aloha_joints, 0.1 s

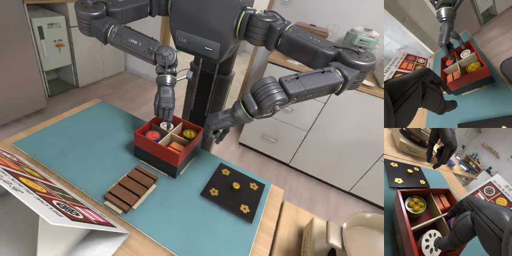R joints 80 19 -104 120 34 -67 83, 400 79 852, -1 8 -100, 84 54 4, 34, tips 12 7 105, 12 72 105, 5 37 62, -8 34 56, -18 33 50. L joints 79 77 -93 116 106 -49 -41, 428 249 886, 0 0 -100, -35 94 0, 6, tips 12 -26 105, 13 -53 105, 5 -36 63, -9 -34 55, -18 -33 50. Torso joints 682. Base. Camera 927 381 1281, -75 -31 -59, -48 86 17
[1.383, 1.344, -1.616, 2.019, 1.843, -0.851, -0.717, 0.08, 0.012, -0.026, 0.105, 0.013, -0.053, 0.105, 0.005, -0.036, 0.063, -0.009, -0.034, 0.055, -0.018, -0.033, 0.050, 1.395, 0.328, -1.813, 2.086, 0.597, -1.168, 1.452, 0.43, 0.012, 0.007, 0.105, 0.012, 0.072, 0.105, 0.005, 0.037, 0.062, -0.008, 0.034, 0.056, -0.018, 0.033, 0.050, 0.682, 0.000, 0.000, 0.000]

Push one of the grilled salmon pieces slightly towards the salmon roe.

[1.381, 1.344, -1.618, 2.019, 1.843, -0.848, -0.719, 0.08, 0.012, -0.025, 0.105, 0.012, -0.053, 0.106, 0.005, -0.036, 0.063, -0.009, -0.034, 0.055, -0.018, -0.033, 0.050, 1.434, 0.036, -1.806, 1.774, 0.719, -1.401, 1.717, 0.42, 0.013, 0.007, 0.105, 0.012, 0.071, 0.105, 0.005, 0.037, 0.062, -0.008, 0.034, 0.056, -0.018, 0.033, 0.050, 0.683, 0.000, 0.000, 0.000]
